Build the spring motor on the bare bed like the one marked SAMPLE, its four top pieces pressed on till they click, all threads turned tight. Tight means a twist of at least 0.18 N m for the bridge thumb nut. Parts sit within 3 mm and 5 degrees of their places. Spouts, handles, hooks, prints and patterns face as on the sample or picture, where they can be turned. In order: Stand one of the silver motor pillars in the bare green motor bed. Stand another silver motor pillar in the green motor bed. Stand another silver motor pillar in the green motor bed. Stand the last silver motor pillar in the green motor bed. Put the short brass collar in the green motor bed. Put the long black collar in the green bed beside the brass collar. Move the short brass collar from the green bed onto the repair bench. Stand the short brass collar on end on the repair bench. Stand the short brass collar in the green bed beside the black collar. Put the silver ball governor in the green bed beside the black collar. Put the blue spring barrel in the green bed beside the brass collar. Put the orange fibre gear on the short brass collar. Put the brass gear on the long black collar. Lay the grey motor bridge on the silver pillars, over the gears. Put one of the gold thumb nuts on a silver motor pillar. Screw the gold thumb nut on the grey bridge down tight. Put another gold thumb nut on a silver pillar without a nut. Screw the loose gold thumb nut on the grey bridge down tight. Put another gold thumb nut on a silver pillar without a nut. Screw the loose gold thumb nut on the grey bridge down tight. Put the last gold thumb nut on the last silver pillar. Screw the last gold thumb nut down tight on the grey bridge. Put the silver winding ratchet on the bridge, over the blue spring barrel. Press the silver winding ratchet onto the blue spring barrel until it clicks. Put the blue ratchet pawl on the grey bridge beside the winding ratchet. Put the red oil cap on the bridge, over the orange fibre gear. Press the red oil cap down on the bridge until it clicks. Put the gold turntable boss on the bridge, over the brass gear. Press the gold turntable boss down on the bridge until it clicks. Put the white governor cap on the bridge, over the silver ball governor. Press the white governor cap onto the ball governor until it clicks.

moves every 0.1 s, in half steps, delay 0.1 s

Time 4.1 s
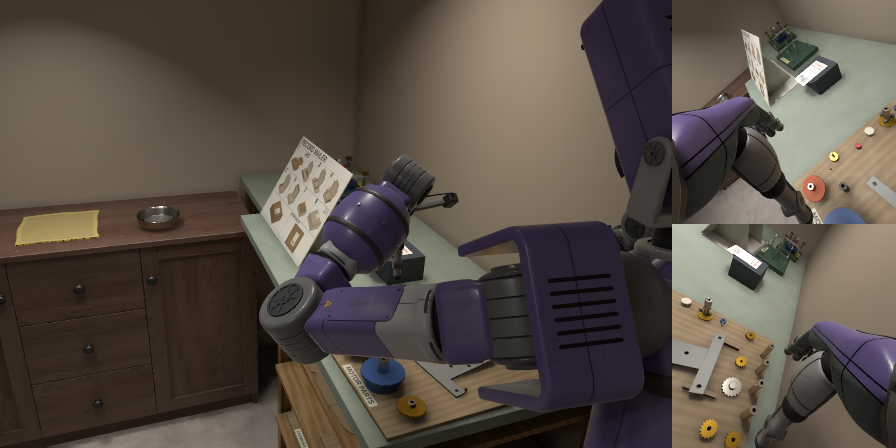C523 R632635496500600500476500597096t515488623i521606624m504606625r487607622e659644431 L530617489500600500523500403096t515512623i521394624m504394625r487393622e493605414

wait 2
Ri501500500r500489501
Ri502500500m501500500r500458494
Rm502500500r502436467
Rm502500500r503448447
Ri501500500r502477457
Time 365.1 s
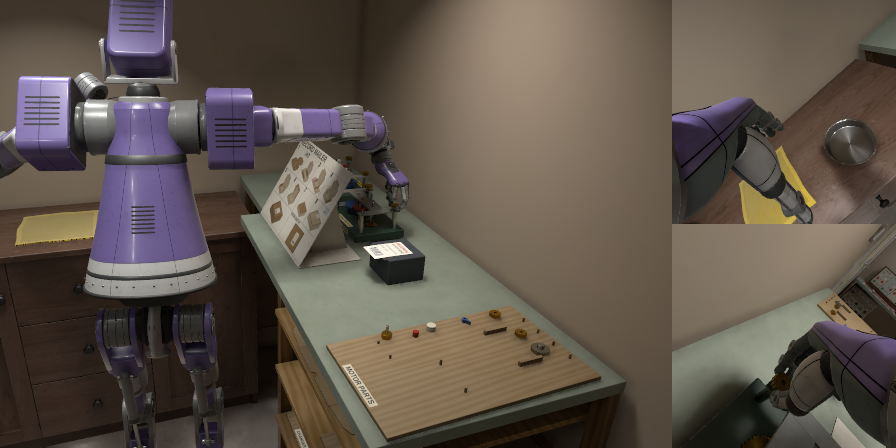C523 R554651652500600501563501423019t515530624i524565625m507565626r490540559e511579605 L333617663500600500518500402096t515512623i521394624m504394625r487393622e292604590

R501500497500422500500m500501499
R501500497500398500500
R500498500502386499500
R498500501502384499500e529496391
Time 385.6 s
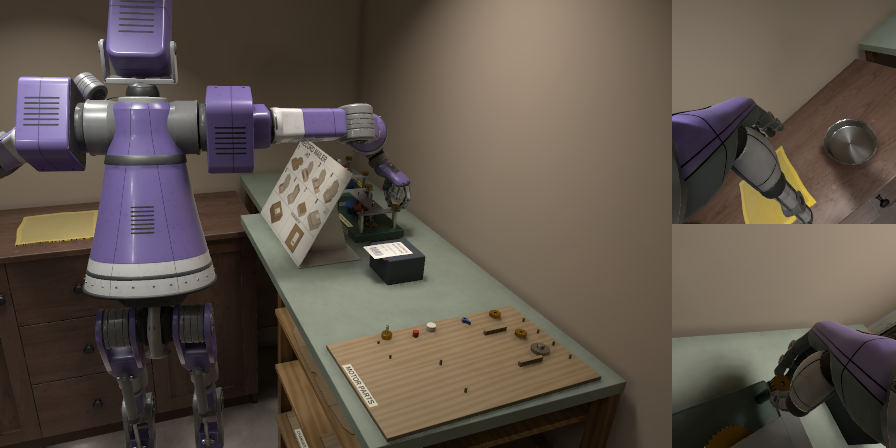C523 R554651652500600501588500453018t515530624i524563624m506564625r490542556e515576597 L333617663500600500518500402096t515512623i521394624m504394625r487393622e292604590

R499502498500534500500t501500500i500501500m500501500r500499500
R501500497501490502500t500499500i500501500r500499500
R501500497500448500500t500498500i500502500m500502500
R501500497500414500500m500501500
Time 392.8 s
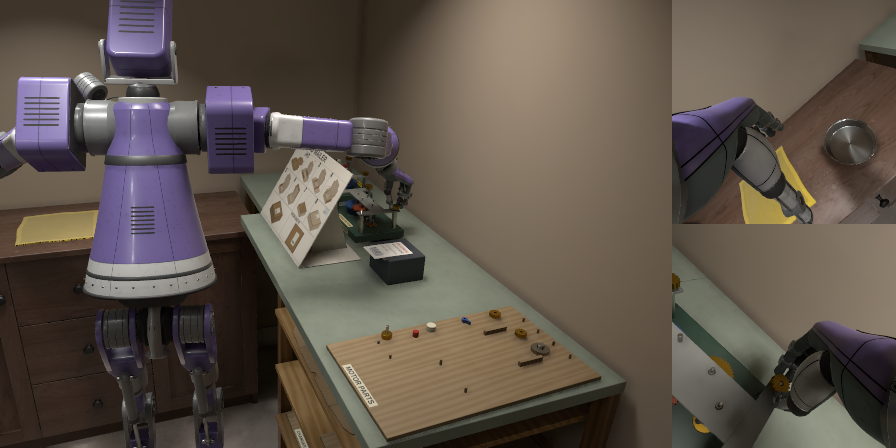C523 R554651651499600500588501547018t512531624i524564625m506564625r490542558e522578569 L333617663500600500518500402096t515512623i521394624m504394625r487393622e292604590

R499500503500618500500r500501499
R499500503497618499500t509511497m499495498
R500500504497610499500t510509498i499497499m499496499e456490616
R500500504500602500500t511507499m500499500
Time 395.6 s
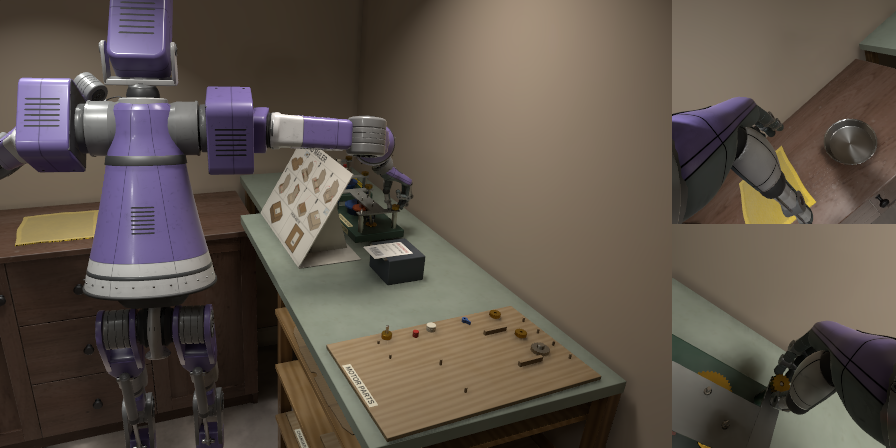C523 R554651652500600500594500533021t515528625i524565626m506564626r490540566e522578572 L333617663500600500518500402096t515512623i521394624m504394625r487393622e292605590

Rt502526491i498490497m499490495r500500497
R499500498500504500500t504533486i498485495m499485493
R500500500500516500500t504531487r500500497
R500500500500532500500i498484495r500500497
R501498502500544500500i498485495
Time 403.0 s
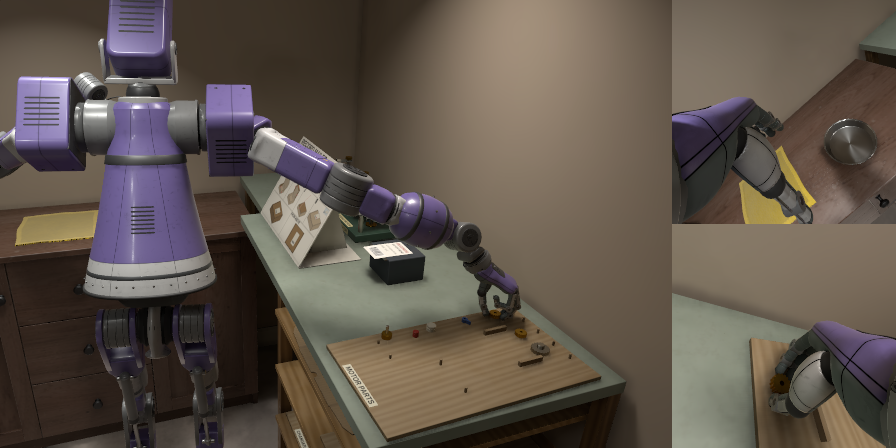C523 R603672533500600500599500484024t515527624i523567625m506565625r490540566e510596528 L333617663500600500518500402096t515512623i521394624m504394625r487393622e292604590

Rt500503500m500495500
Rt500499500i500496500m500501500
Rt500503499i500500499m500498499
Rt500509498i500498499m500496498r500500498
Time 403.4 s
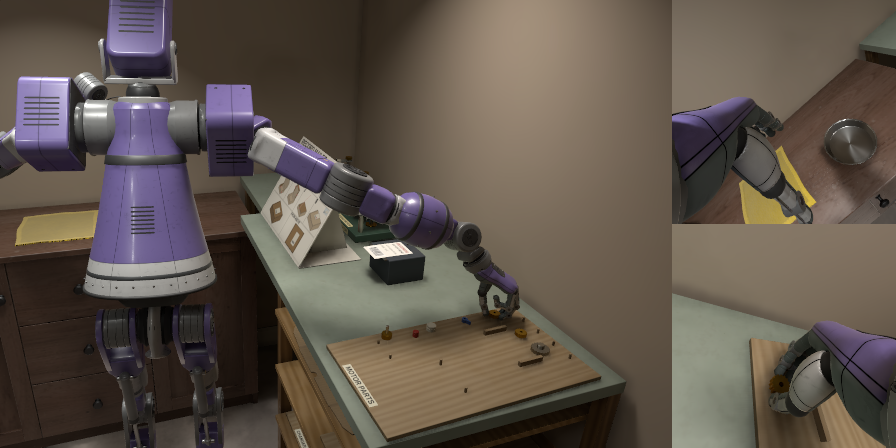C523 R603672533500600500599500484021t515527625i524564625m506563626r490540566e510596528 L333617663500600500518500402096t515512623i521394624m504394625r487393622e292604590

Rt501514497i499497499m499493498r500500497
Rt501510497m500495498
Rt500509498i499495499m500494498r500500497
Rr500500497
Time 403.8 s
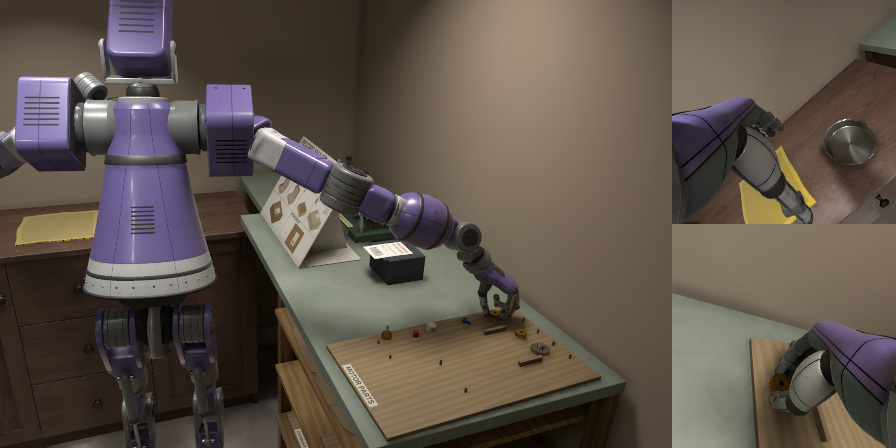C523 R603672533500600500599500484019t516530624i523565625m506562625r490540563e510596528 L333617663500600500518500402096t515512623i521394624m504394625r487393622e292604590

Rt500509498
Rt500510497r500500497
R500496500t500511497
R500476500r500501497
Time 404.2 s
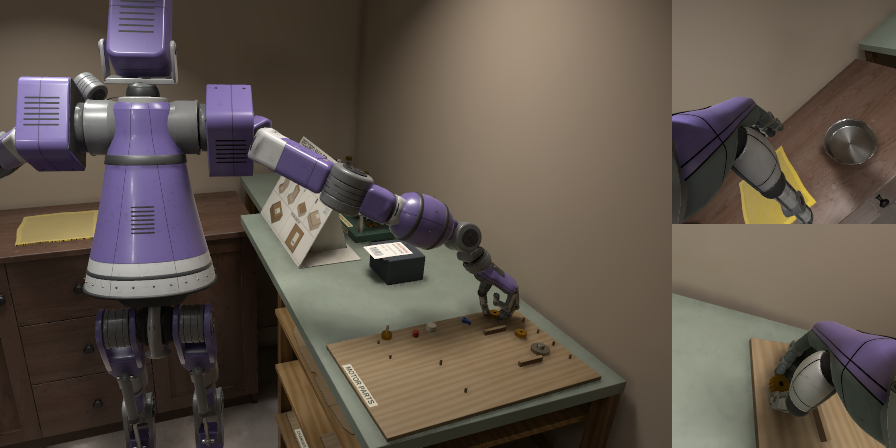C523 R603672533500600500599500484019t516529624i523564625m507562625r490540560e510596528 L333617663500600500518500402096t515512623i521394624m504394625r487393622e292604590

R499450503t500511497
R493416511r500501498
R482396528500496500500t500512497i500495499r500501498
R458410558498478501500m499493497
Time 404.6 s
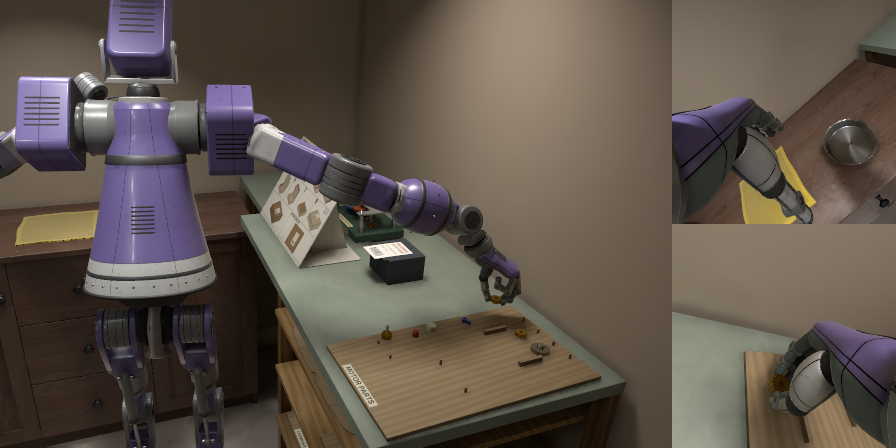C523 R602660534500600500599500484019t515529624i523564625m507562625r490541557e509589523 L333617663500600500518500402096t515512623i521394624m504394625r487393622e292604590

R439438591500458500500t501513496i499494498r500501499e477428458
R425466612501450502500r500501500e487416480
R420484615501450502500e502404508
R418494618501450502500e512402530
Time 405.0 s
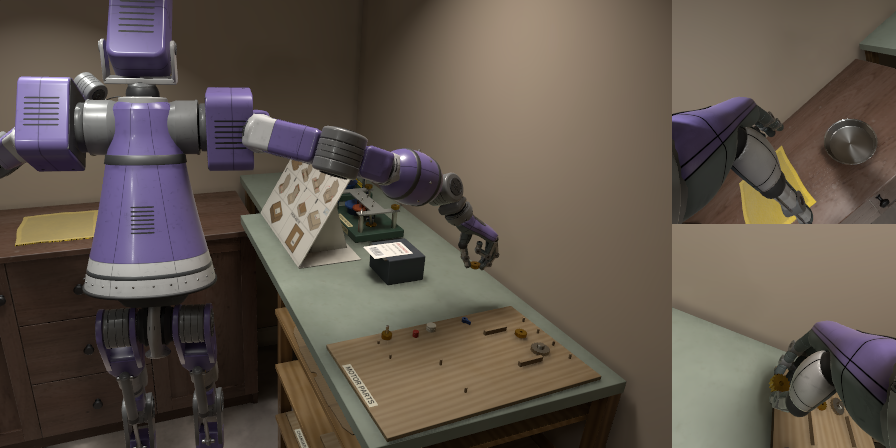C523 R590648552501600499599499511018t516530624i523564625m506562625r490543556e506573515 L333617663500600500518500402096t515512623i521394624m504394625r487393622e292604590

R414496621501450502500e512418539
R415498618500452504500e511454529
R415496618502450503500e509476523
R427494606501446502500e512478528
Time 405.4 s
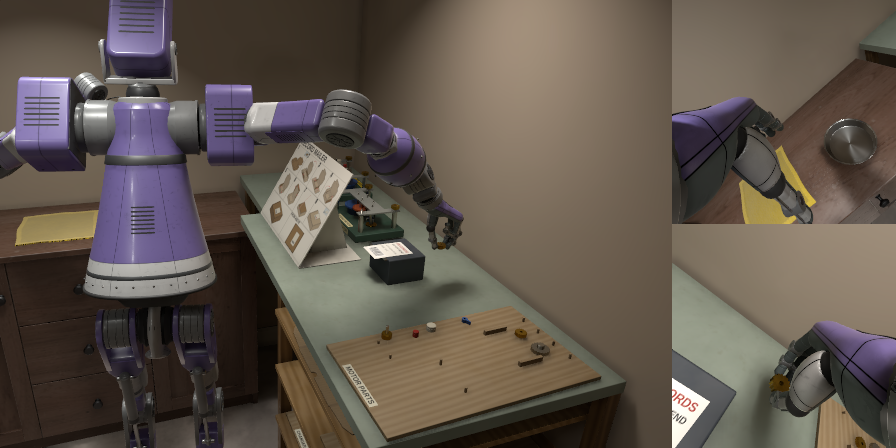C523 R573647576500600499590500544018t516530624i523564625m506562625r490543556e508557521 L333617663500600500518500402096t515512623i521394624m504394625r487393622e292604590

R438496590501444502500e516468542
R452496571501446502500e517466546
R465498550501452502500e513476537
R471498544500454500500
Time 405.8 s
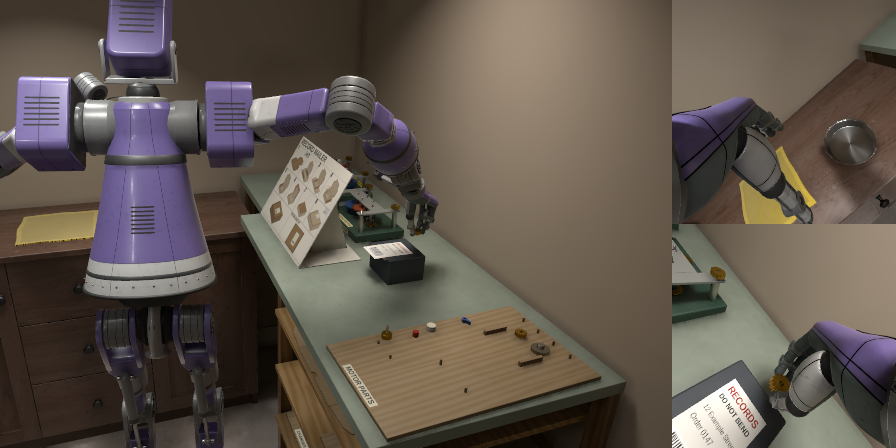C523 R561646593500600499567501574018t516530624i523564625m506562625r490543556e510552528 L333617663500600500518500402096t515512623i521394624m504394625r487393622e292604590

R468496550502448499500
R460496557503440501500
R458494561501434502500
R458494561500434500500
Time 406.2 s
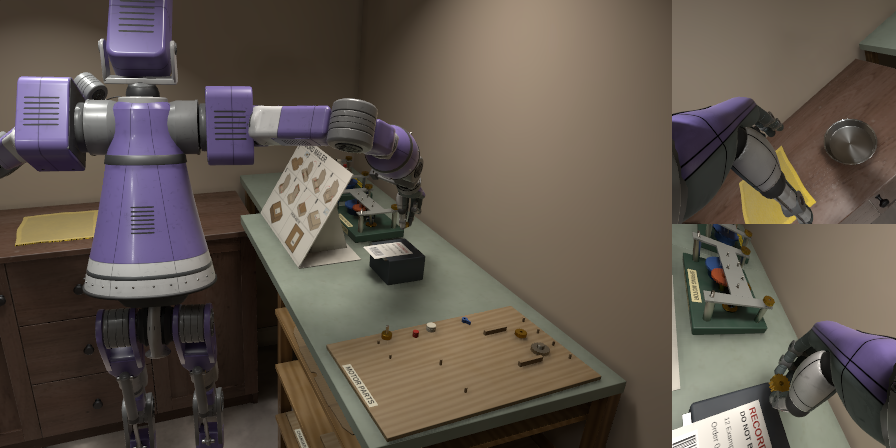C523 R555645602500600500540500592018t516530624i523564625m506562625r490543556e511561526 L333617663500600500518500402096t515512623i521394624m504394625r487393622e292604590

R459496563500432500500
R459496560500434500500t500512496
R458496561500434500500
R459496560500436500500
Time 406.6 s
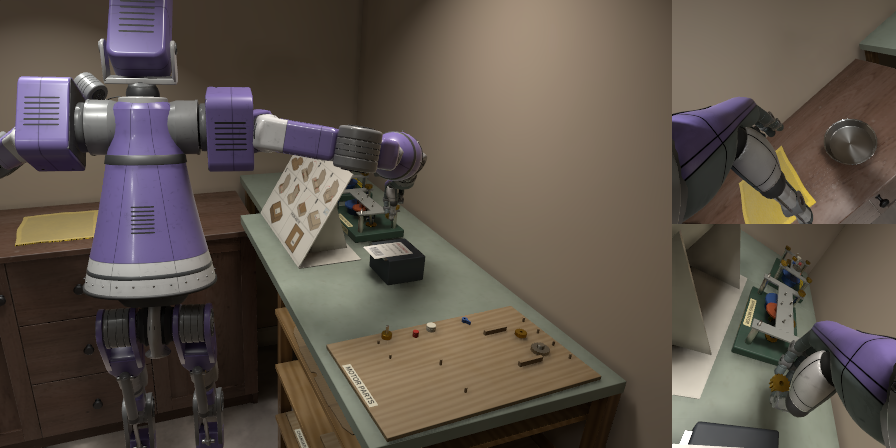C523 R546644615499600500494500600018t516530624i523564625m506562625r490543556e515575531 L333617663500600500518500402096t515512623i521394624m504394625r487393622e292604590

R459496563500434500500
R459496563500436500500
R456496562500436500500
R458496561500436500500
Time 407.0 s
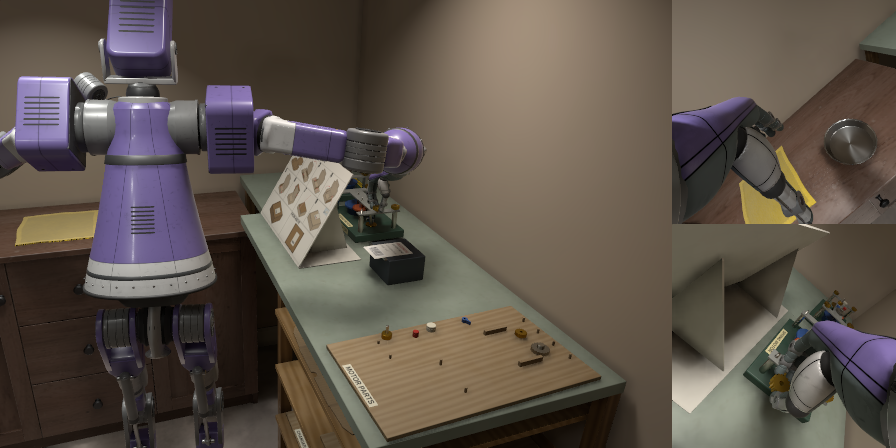C523 R537644629499600500446500584018t515529623i523564625m506562625r490543556e520579545 L333617663500600500518500402096t515512623i521394624m504394625r487393622e292604590

R460498557500436500500
R464502552500442500500
R477514535500462500500
R486524520500482500500
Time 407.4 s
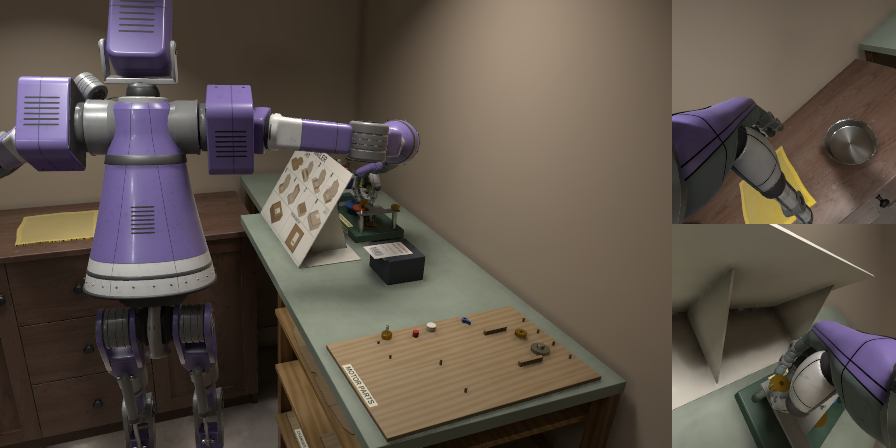C523 R529643640499600500416500554018t515529623i523564625m506562625r490543556e522579564 L333617663500600500518500402096t515512623i521394624m504394625r487393622e292604590

R494522506500494500500
R498514501
hold
hold
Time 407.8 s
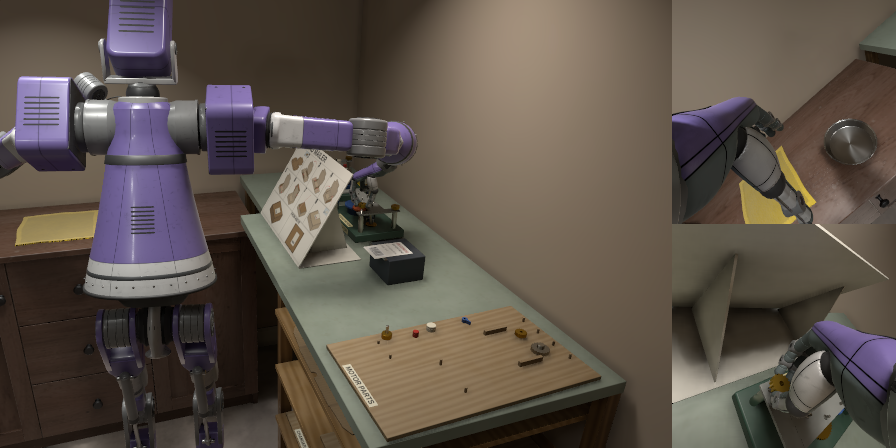C523 R528647642499600500413500550018t515529623i523564625m506562625r490543556e522578570 L333617663500600500518500402096t515512623i521394624m504394625r487393622e292604590

hold
R500500500
R498500501501500502500
R498502501
R498506501
R500510500
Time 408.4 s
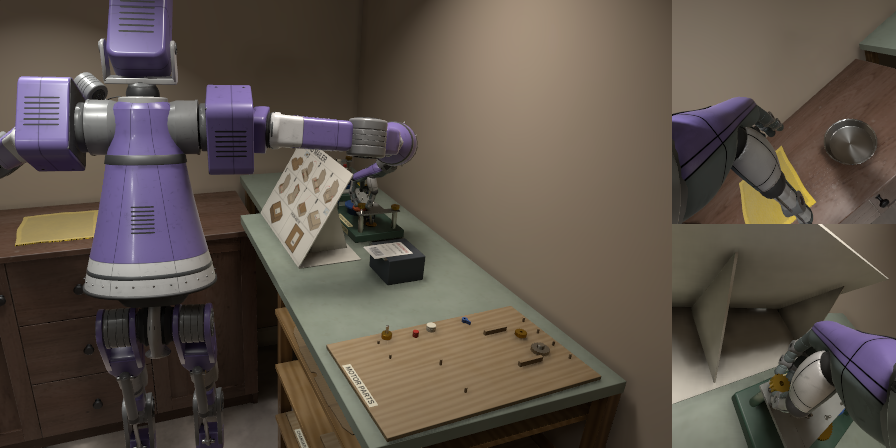C523 R527647642498600500413499550018t515529623i523564625m506562625r490543556e522578570 L333617663500600500518500402096t515512623i521394624m504394625r487393622e292604590

R500512500
R500514500
R500512500t499512497
R500512500
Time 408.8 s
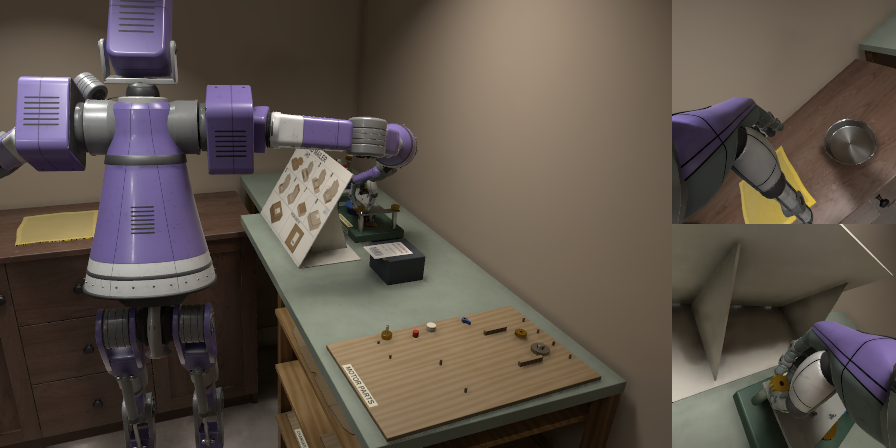C523 R527650642498600500413499550018t515529623i523564625m506562625r490543556e522578571 L333617663500600500518500402096t515512623i521394624m504394625r487393622e292604590

R500510500
R500500500
hold
hold
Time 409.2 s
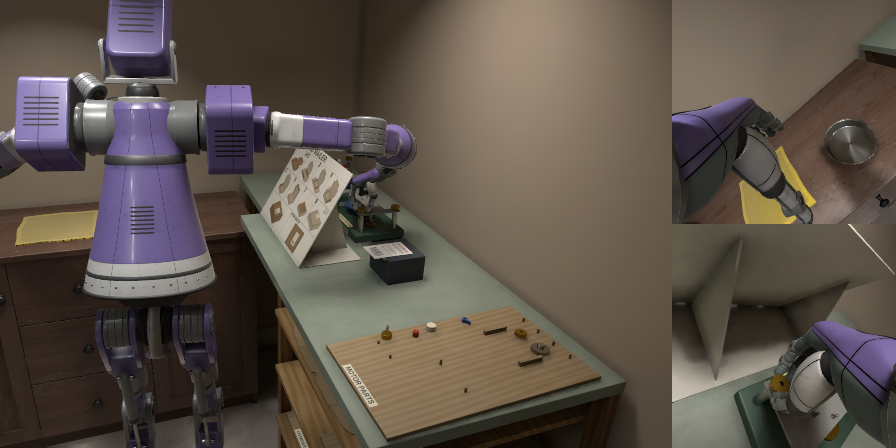C523 R527651642498600500413499550018t515529624i523563625m506561625r490543556e522578571 L333617663500600500518500402096t515512623i521394624m504394625r487393622e292604590

hold
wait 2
R500500500500520500500
R500500500500542500500t501515496i499493498m500493497
R500502500500550500500
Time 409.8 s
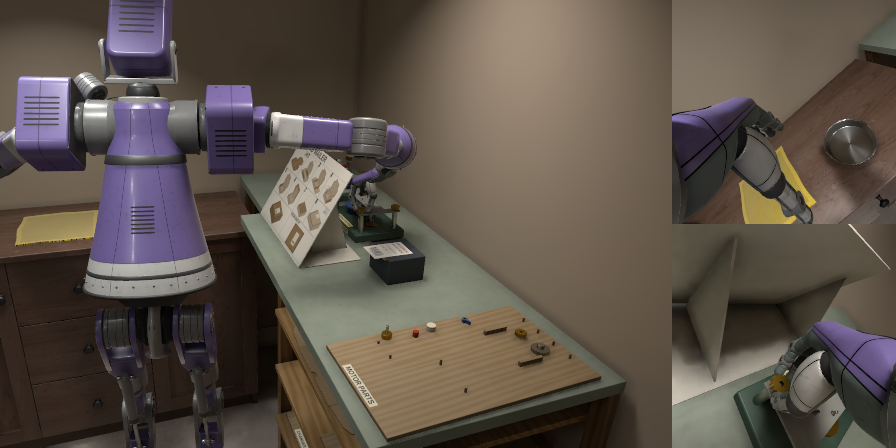C523 R527651642499600500418499558018t514529624i523563625m506561625r490543556e522579569 L333617663500600500518500402096t515512623i521394624m504394625r487393622e292604590

R502502499500544500500t501512497i499495499m500494498
R502502499500528500500t500504499i500498499m500498499
R500502500500506500500t500499500i500501500m500501500
R500504500500472500500t500498500i500501500m500501500
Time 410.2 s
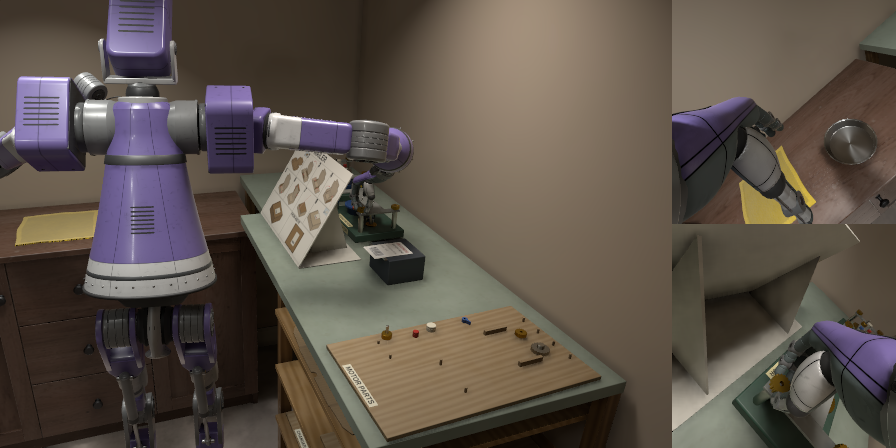C523 R527651641499600500436499577019t514529624i523564625m506562625r490543556e522578561 L333617663500600500518500402096t515512623i521394624m504394625r487393622e292604590

R500504500500438500500t500498500i500502500m500502500
R500502500500408500500
R501500502500394500500
R501498502500386500500
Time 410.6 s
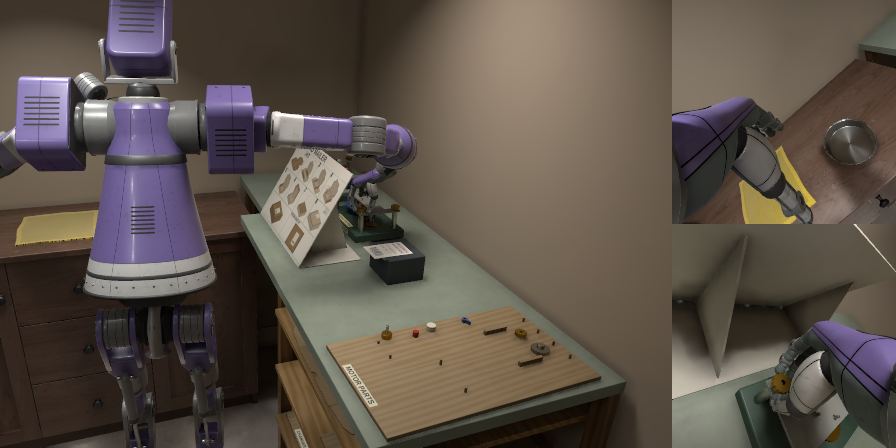C523 R527651641499600500408499539024t514527624i524566625m506565625r490543556e522578572 L333617663500600500518500402096t515512623i521394624m504394625r487393622e292604590

R499500503502384499500
R498500501502384499500
R498502501500386500500
R500502500500398500500
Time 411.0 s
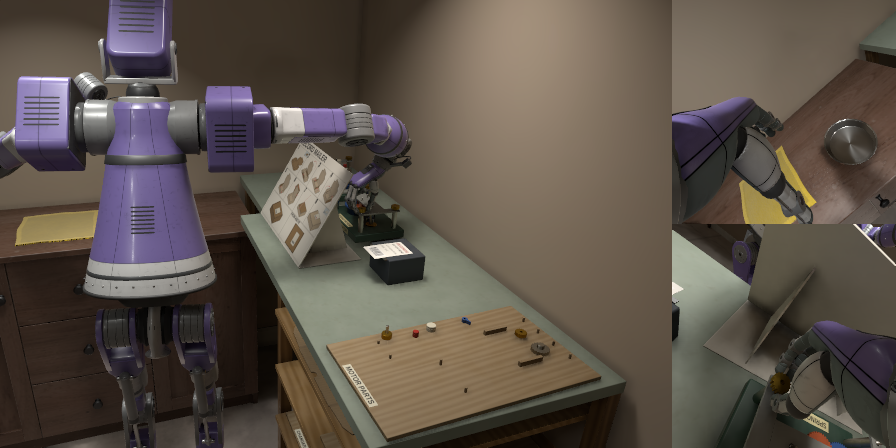C523 R527651642499600501405499468024t514527624i524567625m506565625r490543556e516577596 L333617663500600500518500402096t515512623i521394624m504394625r487393622e292604590

R498500501500414500500t501502501i500499501r500497510
R500500500499446498500t501501501i500501501
R500500500499480498500t502506499i500498500m500497499r500499507
R502502499499530498500t502512497i499495499m500494498r500501499
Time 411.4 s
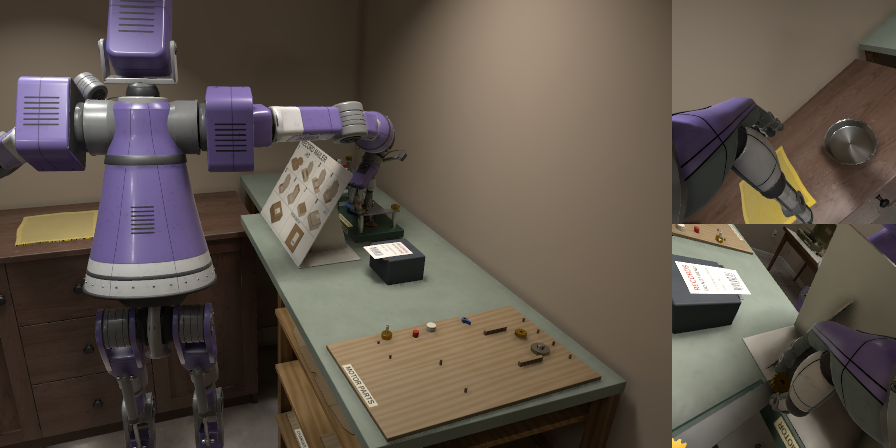C523 R527651642499600500441499419023t515528625i524567626m506565625r490540565e512577604 L333617663500600500518500402096t515512623i521394624m504394625r487393622e292604590

R500502500500570500500t502515495i499493498m500492497r500500497
R502500499500596500500t501508498i499496499m500496499r500500497
R502500499500608500500t501509497m500496498r500500497
R502500499500614500500t502511497i499495498m500495498
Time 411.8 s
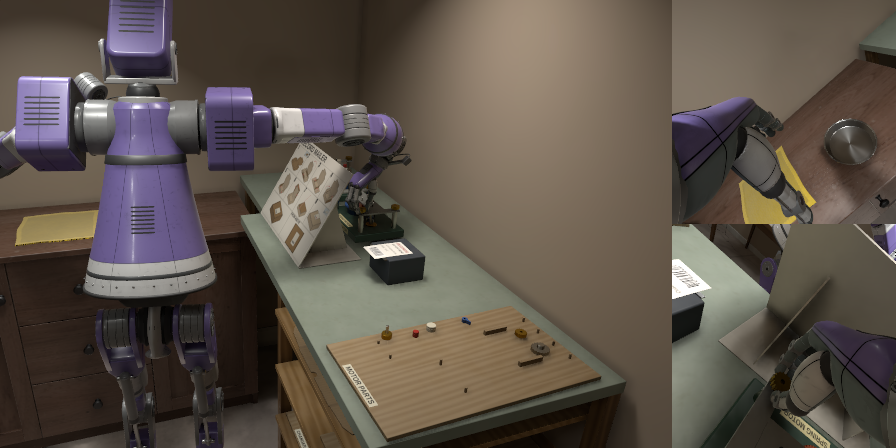C523 R527651642499600500410499457018t515531624i523566625m506563625r490540562e514578600 L333617663500600500518500402096t515512623i521394624m504394625r487393622e292604590

R501500497500616500500t502512496m500494498r500500497
R501498497500616500500r500501497
R501498497501614502500t502514496i500493499m500492498e524496375
R499498498501606502500r500501498
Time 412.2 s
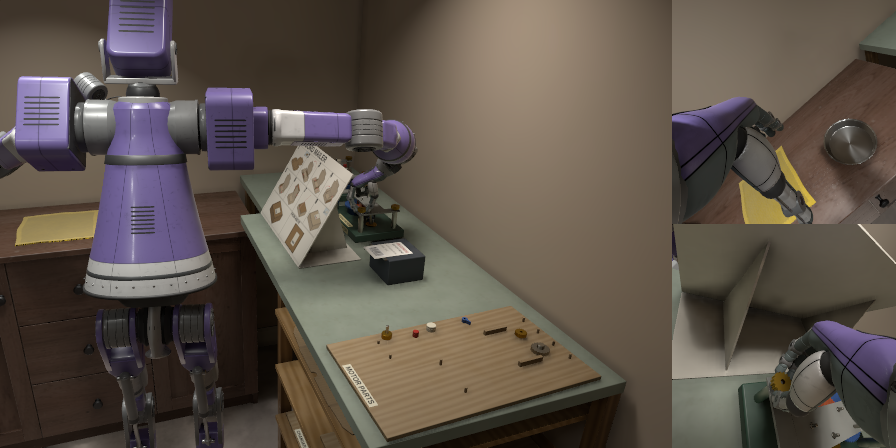C523 R528652642500600499406500534018t514531623i523565625m506563625r490541558e521577580 L333617663500600500518500402096t515512623i521394624m504394625r487393622e292604590

R497498499501590502500t502510497i499494499m500494498
R499498498501556502500t501504499i499499499m500498499r500499500
R497498499501522502500t501500500i499502500m500501500r500499501
R498500501500474500500t501499500i500502500m500502500
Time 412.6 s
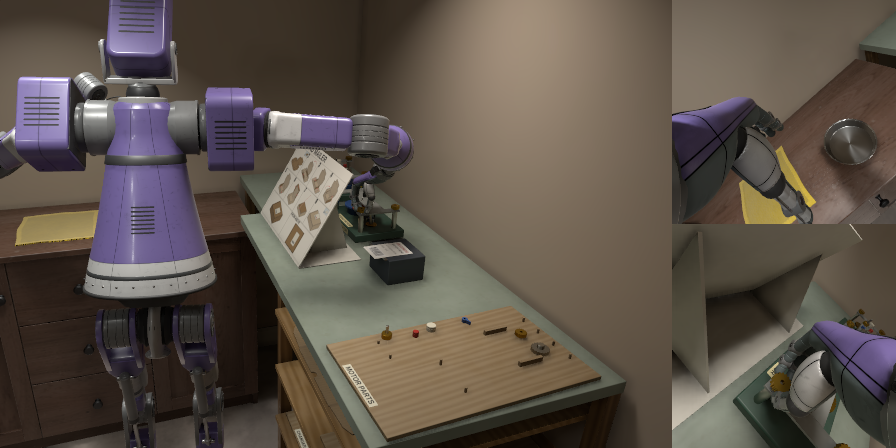C523 R528651641499600500436500577019t514530624i523565625m507563625r490541557e523575562 L333617663500600500518500402096t515512623i521394624m504394625r487393622e292604590

R500500500500434500500i500502500r500500501
R498500501503406501500
R498500501503394501500
R499500503500386500500m500499499
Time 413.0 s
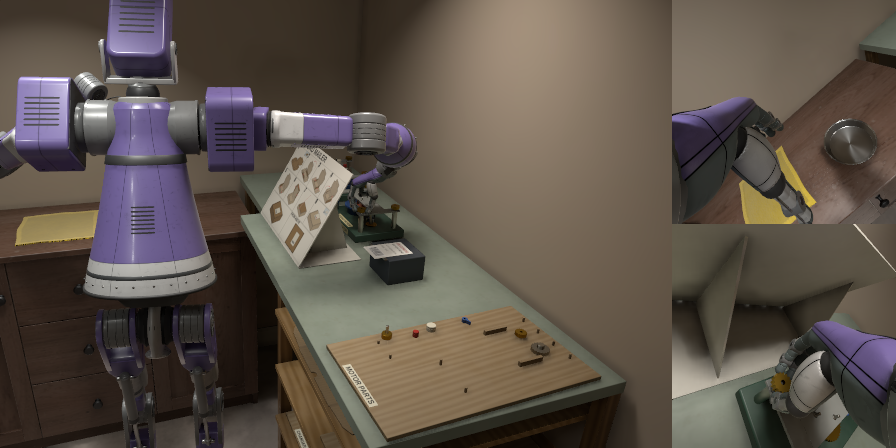C523 R527651641499600500408499539023t515528624i523568625m506566625r490541558e522577572 L333617663500600500518500402096t515512623i521394624m504394625r487393622e292604590

R499500503500384500500t499501499i500498500
R499502503500386500500
R498502501499386498500e462502587
R500500500499396498500t499501500i500498500
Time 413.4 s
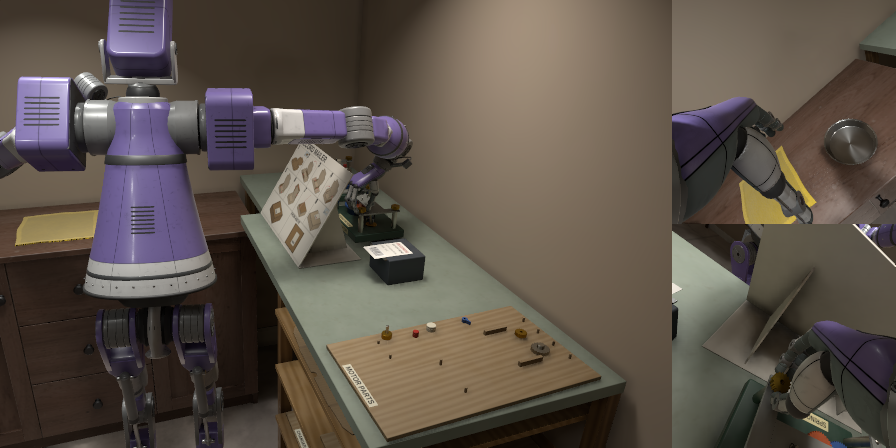C523 R527651642498600501408498461022t515528623i523567625m506565625r490541558e516578595 L333617663500600500518500402096t515512623i521394624m504394625r487393622e292604590

R498498501501408497500t500497501m500498500r500499508
R500502500499442498500t501500501i500499500m500499500
R501502502500480500500t502507499i500496499m500497499r500500504
R504502500500530500500t502514496i499493498m500495498r500500497
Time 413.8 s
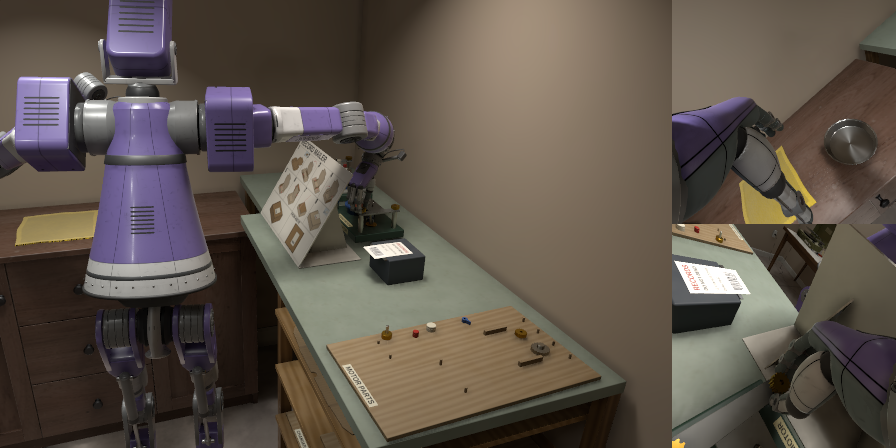C523 R527651642499600500441499419023t515527624i524567625m506564624r490540565e512578604 L333617663500600500518500402096t515512623i521394624m504394625r487393622e292604590

R502500499499570498500t501514496i499492498m500494498r500500497
R503500498499598498500t501513496i499490498m499493498r500500497
R502500496500610500500t503512497r500500497
R502500496500614500500t504513497
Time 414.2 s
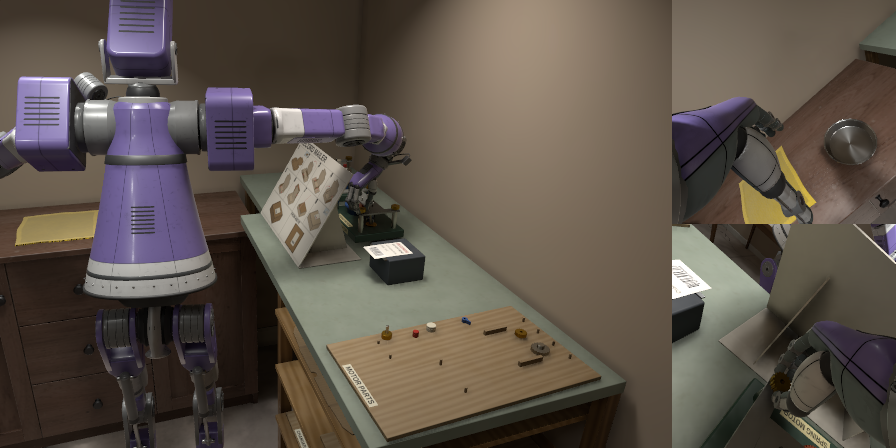C523 R527651642499600500409499457017t513531623i524565625m506563624r490540562e514579600 L333617663500600500518500402096t515512623i521394624m504394625r487393622e292604590

R502500499498616501500m500494498r500501497
R502500499498616501500t505514496r500501497
R501500497500616500500t505513496i498493497m500495498e525494372
R500500496500606500500t504511497i498494498m500496499r500501498
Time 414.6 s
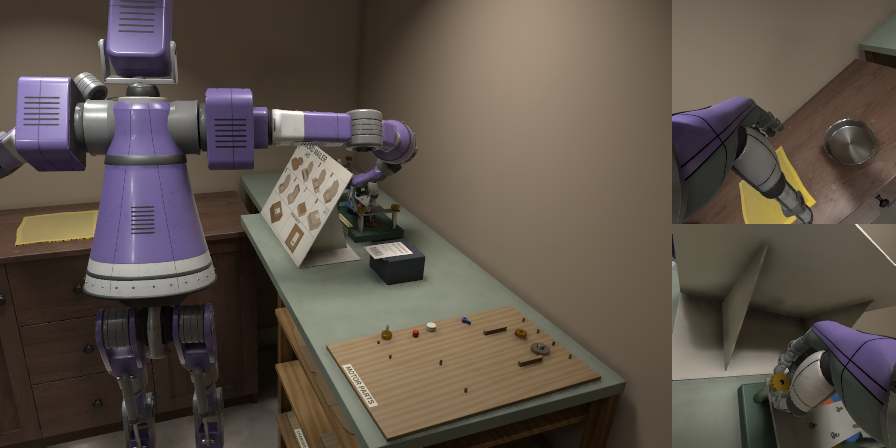C523 R527651642499600499403500525017t514531624i524564625m506562624r490541558e521577581 L333617663500600500518500402096t515512623i521394624m504394625r487393622e292604590

R498500497501592502500t503507498i499495499m500497499
R499498498501560502500t501503500i500498500m500499500r500500501
R497498499501522502500t500499500i501500500m500501500
R497500499501474502500t500499500i500501500
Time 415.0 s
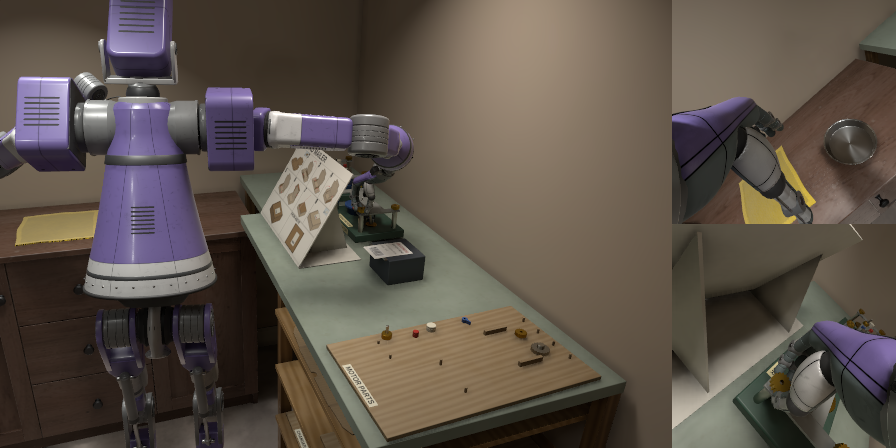C523 R528651641499600499436500577019t513530624i524565626m506563625r490541557e523575563 L333617663500600500518500402096t515512623i521394624m504394625r487393622e292604590

R500502500501436502500t500499500i500502500m500502500
R500502500501406502500t500499500i500502500
R499500503500392500500t500499500m500501500
R499500503502388499500
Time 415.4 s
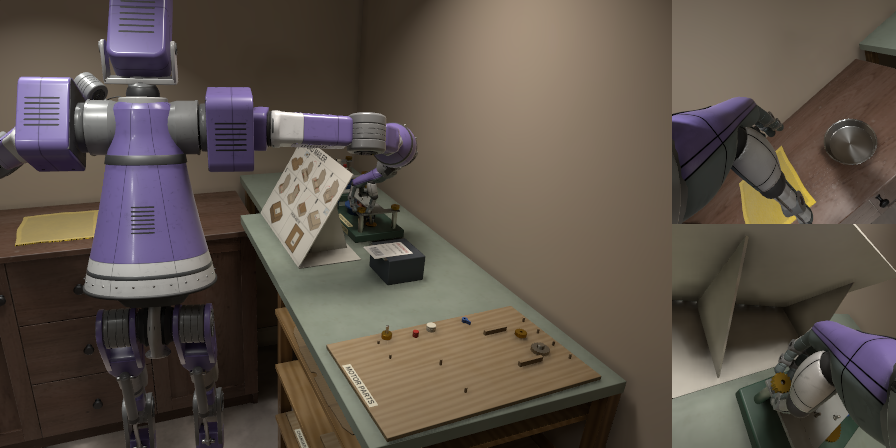C523 R528652641499600500408499539023t513528624i524567626m506565625r490541558e522577573 L333617663500600500518500402096t515512623i521394624m504394625r487393622e292604590

R498500501502384499500m500500499
R498500501500386500500t501499500m500501500r500499503e461506604
R498500501500386500500m500502500r500499504
R499500503499394498500
